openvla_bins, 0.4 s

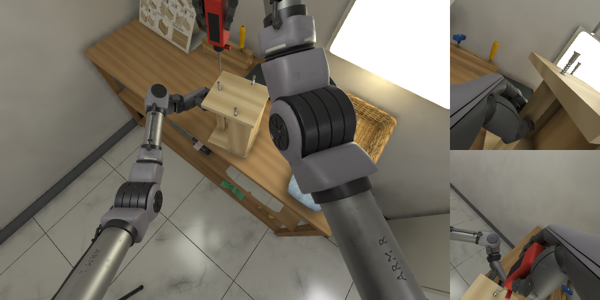R -20 -283 430, -3 49 87, -92 -36 17, 35, tips 15 21 124, 23 71 125, 5 71 125, -13 71 122, -35 82 110. L -19 -158 727, 87 43 25, -32 87 -38, 8, tips 15 -36 124, 22 -60 125, 5 -60 125, -12 -60 121, -30 -56 110. Base. Head 0 66. Camera 1553, 0 -41 -91

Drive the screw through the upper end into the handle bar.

122 131 133 128 133 126 55 129 128 128 128 128 128 128 127 127 128 128 128 128 128 128 128 128 128 128 128 128 0 128 128 128 128 128 128 128 129 127 128 128 128 128 128 128 128 128 128 128 128
